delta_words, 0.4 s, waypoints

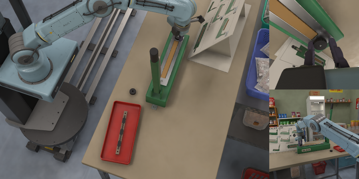R 166 1241 896, 1 100 0, -58 0 82, 31. Base. Camera 1329, -3 89 46, 100 3 0

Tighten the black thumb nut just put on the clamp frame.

R right 1 up 4 near 4 ccw 1 open 6 B500500500
